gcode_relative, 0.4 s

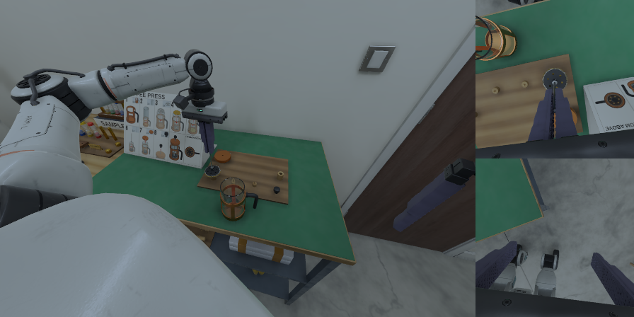R 422 -128 235, 0 0 -100, 0 -100 0, 128. L 399 432 158, 0 0 -100, -42 91 0, 4. Base. Head 42 40. Camera 133 57 491, 57 51 -64, 67 -74 0

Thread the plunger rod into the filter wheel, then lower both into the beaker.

T2 G91 G1 X-4.4 Y-14.4 Z45.6 A-0.2 B-0.2 C45.7 S0.1
